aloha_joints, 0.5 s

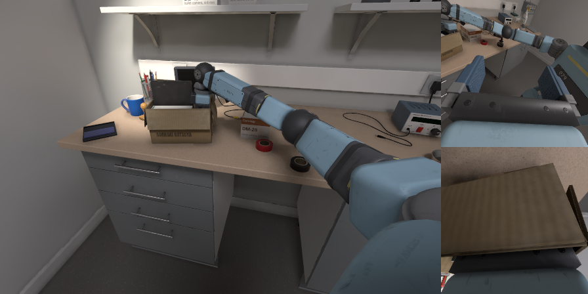R joints 74 43 -54 56 -110 99 139, 761 -521 1076, 7 8 -99, -75 66 0, 53. L joints 62 12 -25 96 -64 78 -25, 547 32 1359, -33 -94 -8, -94 32 13, 94. Torso joints 319. Camera 134 -60 1411, 63 -57 -53, -67 -74 0
[1.087, 0.209, -0.434, 1.676, -1.119, 1.364, -0.440, 1.00, 1.298, 0.755, -0.944, 0.986, -1.918, 1.731, 2.421, 0.56, 0.319]

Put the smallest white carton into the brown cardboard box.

[1.086, 0.209, -0.434, 1.677, -1.119, 1.365, -0.441, 1.00, 1.282, 0.755, -0.946, 0.983, -1.919, 1.713, 2.418, 0.72, 0.319]
